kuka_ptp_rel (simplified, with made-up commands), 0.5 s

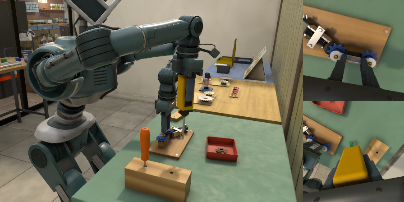R joints 114 30 -94 90 -69 97 21, 463 -111 274, 0 1 -100, 66 -76 -1, 42. L joints 100 21 -107 113 94 -74 88, 363 35 83, 0 0 -100, -3 -100 0, 31. Torso joints 348. Base. Camera 629 -897 516, -32 89 -32, 94 34 2

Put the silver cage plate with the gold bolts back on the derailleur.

R: GRIP(31.8)
L: PTP_REL {A1 -0.49, A2 -0.11, A3 -0.36, A4 -0.17, A5 -0.60, A6 0.34, A7 0.05}
L: GRIP(26.2)
